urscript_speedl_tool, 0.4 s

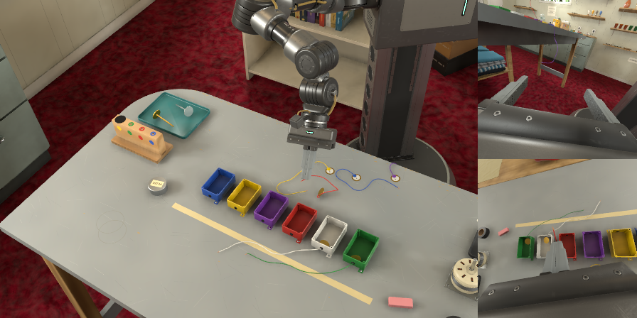R 81 1035 891, -19 77 -61, -92 8 39, 0. L 675 1317 1088, -99 13 7, 7 3 100, 110. Camera 2062, -6 73 68, 100 8 0

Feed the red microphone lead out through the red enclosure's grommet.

speedl(in_tool([0.002, 0.040, 0.197, -0.16, -0.22, 0.12]), a=5) # right
rq_move(255) # right
speedl(in_tool([0.000, 0.000, 0.000, 0.00, 0.00, 0.00]), a=5) # left
rq_move(0) # left
